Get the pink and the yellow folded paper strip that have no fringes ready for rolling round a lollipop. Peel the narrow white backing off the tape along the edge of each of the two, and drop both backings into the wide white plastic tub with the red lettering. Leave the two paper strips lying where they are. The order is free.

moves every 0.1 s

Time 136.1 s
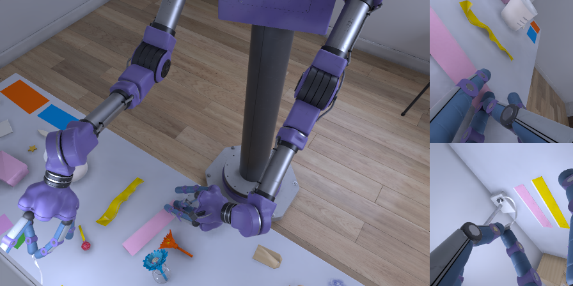C552 R391704333462569439588505452000t500493679i615500677m502509680r384500677 L469743385416534543469406516000t500474663i532495690m499469689r468497690

R490485541498506504500 L503496500t500496496
R494489536500506503500 L505490498t500497497
R496490532500505502500 L507486497t500499499
R495489537500506502500 L511485493500499500500t500497497m500503500
R493486547501507503500 L522487486501495499500t500497498m500502500
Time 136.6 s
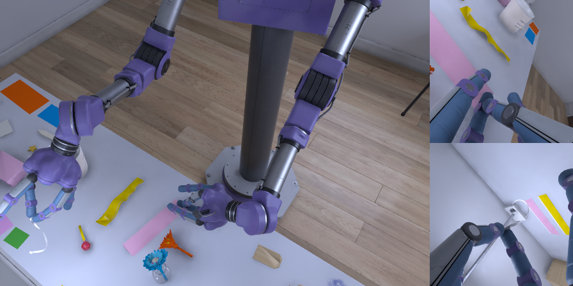C552 R387697353452566442582509443000t500493679i615500677m502509680r384500677 L473737382416535541469406516000t500473662i532495690m499465690r468497690

R493484554501508503500 L533489479501492498500
R493483556501508503500 L541494475500490497500m500504499
R492483556501509504500 L545496474500489497500t500497497
R492483556501509504500 L548496477500488496500
R492483557501509503500 L549493480500488496500t500497497
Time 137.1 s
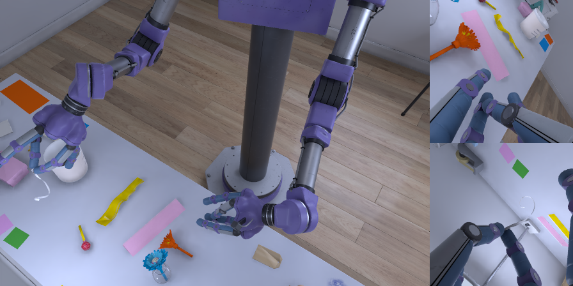C552 R383687384440562450571514431000t500493679i615500677m502509680r384500677 L497733369412541524460409508000t500473661i532495690m499465690r468497690

R491483557501508503500 L549490485500488496500m500503499
R491483554501508503500 L548488490500489497500t500498498
R492485549501508503500 L544486496499491497500
R493487544501507503500 L540485499499492497500m500502500
R494489538501506502500 L538483503499493497500t500499499
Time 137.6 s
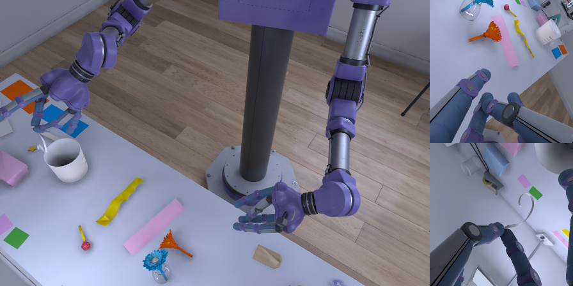C552 R380679410430558458561518423000t500493679i615500677m502509680r384500677 L521726364412547507453412501000t500473661i532495690m499464690r468497690

R494490532501505501500 L536481507499493497500
R495492526501505501500 L535477513499494497500t500499499m500503499
R496494521501504501500 L533473520499495497500t500499499
R497496515 L529473522499496497500
L520478519500497498500t500496497
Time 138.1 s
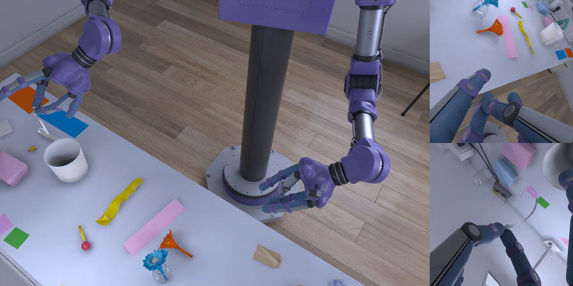C552 R378675421427557463556520420000t500493679i615500677m501509680r384500677 L538713372415553497447415498000t500474662i532495690m499465690r468497690

L512486513500498499500
R500500500 Lt500498498
L501499501m500502500
Lm500502500
Lt500498498m500502500
